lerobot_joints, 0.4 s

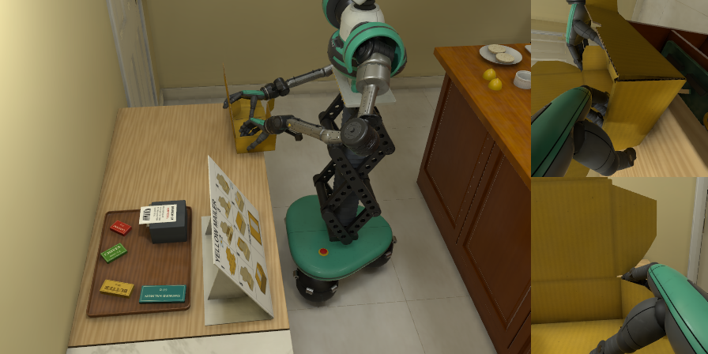R joints -16 14 -17 104 -10 -4 61, 452 -87 920, 54 60 -59, 83 -29 47, 96, tips 21 -13 123, 21 102 125, 4 106 126, -13 107 122, -28 105 102. L joints 29 62 -65 117 32 -24 -32, 422 127 926, 66 5 -75, -7 100 0, 46, tips 15 -19 124, 21 -80 125, 4 -80 125, -12 -77 122, -28 -80 110. Torso joints 398. Base. Camera 501 1681 2126, -7 -75 -66, -100 9 0
{"right_j1.pos": -16.3, "right_j2.pos": 14.4, "right_j3.pos": -16.6, "right_j4.pos": 103.9, "right_j5.pos": -10.2, "right_j6.pos": -4.4, "right_j7.pos": 60.7, "right_grip.pos": 100, "right_thumb_x.pos": 21.1, "right_thumb_y.pos": -13.2, "right_thumb_z.pos": 122.9, "right_index_x.pos": 21.2, "right_index_y.pos": 102.2, "right_index_z.pos": 125.1, "right_middle_x.pos": 3.9, "right_middle_y.pos": 106.1, "right_middle_z.pos": 125.6, "right_ring_x.pos": -12.5, "right_ring_y.pos": 107.0, "right_ring_z.pos": 121.5, "right_little_x.pos": -28.2, "right_little_y.pos": 104.6, "right_little_z.pos": 102.1, "left_j1.pos": 28.7, "left_j2.pos": 61.5, "left_j3.pos": -65.2, "left_j4.pos": 117.4, "left_j5.pos": 31.6, "left_j6.pos": -24.0, "left_j7.pos": -31.6, "left_grip.pos": 48, "left_thumb_x.pos": 15.2, "left_thumb_y.pos": -18.7, "left_thumb_z.pos": 124.0, "left_index_x.pos": 20.9, "left_index_y.pos": -80.3, "left_index_z.pos": 125.2, "left_middle_x.pos": 4.4, "left_middle_y.pos": -79.7, "left_middle_z.pos": 124.8, "left_ring_x.pos": -12.2, "left_ring_y.pos": -76.6, "left_ring_z.pos": 121.9, "left_little_x.pos": -27.8, "left_little_y.pos": -79.7, "left_little_z.pos": 109.8, "t1.pos": 397.6, "forward.pos": 0.0, "left.pos": 0.0, "turn_left.pos": 0.0}

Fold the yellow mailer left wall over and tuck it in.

{"right_j1.pos": -16.6, "right_j2.pos": 11.2, "right_j3.pos": -15.6, "right_j4.pos": 100.8, "right_j5.pos": -12.8, "right_j6.pos": -1.3, "right_j7.pos": 58.6, "right_grip.pos": 100, "right_thumb_x.pos": -3.2, "right_thumb_y.pos": -20.1, "right_thumb_z.pos": 116.6, "right_index_x.pos": 21.1, "right_index_y.pos": 95.8, "right_index_z.pos": 126.7, "right_middle_x.pos": 3.9, "right_middle_y.pos": 105.5, "right_middle_z.pos": 125.5, "right_ring_x.pos": -12.6, "right_ring_y.pos": 106.7, "right_ring_z.pos": 121.6, "right_little_x.pos": -28.2, "right_little_y.pos": 104.3, "right_little_z.pos": 102.2, "left_j1.pos": 28.8, "left_j2.pos": 61.2, "left_j3.pos": -65.6, "left_j4.pos": 116.3, "left_j5.pos": 31.9, "left_j6.pos": -23.2, "left_j7.pos": -32.1, "left_grip.pos": 32, "left_thumb_x.pos": 16.7, "left_thumb_y.pos": -34.8, "left_thumb_z.pos": 120.9, "left_index_x.pos": 20.6, "left_index_y.pos": -71.3, "left_index_z.pos": 124.5, "left_middle_x.pos": 4.4, "left_middle_y.pos": -76.2, "left_middle_z.pos": 124.2, "left_ring_x.pos": -12.2, "left_ring_y.pos": -75.9, "left_ring_z.pos": 122.0, "left_little_x.pos": -27.9, "left_little_y.pos": -77.8, "left_little_z.pos": 109.0, "t1.pos": 397.1, "forward.pos": 0.0, "left.pos": 0.0, "turn_left.pos": 0.0}
